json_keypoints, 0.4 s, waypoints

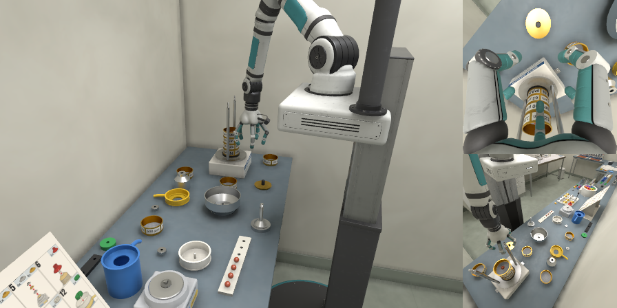R 400 -264 202, 0 0 -100, 99 15 0, 102, tips 0 -59 146, 56 -18 147, 35 48 147, -34 48 147, -56 -18 146. Base. Camera -40 1046 749, 34 -85 -41, -92 -38 1
{"arm": {"points": [399.9, -263.7, 322.3, 339.9, -273.0, 202.1, 460.5, -254.6, 202.4], "thumb": [0.0, -59.1, 146.4], "index": [56.1, -18.2, 146.7], "middle": [34.7, 47.6, 146.8], "ring": [-34.3, 47.9, 146.6], "little": [-56.2, -18.3, 146.2]}, "base": [0.0, 0.0, 0.000]}

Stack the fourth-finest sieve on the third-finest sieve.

{"arm": {"points": [452.8, -154.6, 243.9, 392.5, -163.6, 123.6, 514.0, -145.1, 124.1], "index": [55.9, -18.1, 146.7], "middle": [34.8, 47.4, 146.7], "ring": [-34.0, 47.5, 146.6], "little": [-56.7, -18.3, 146.2]}, "base": [0.0, -0.1, 0.000]}
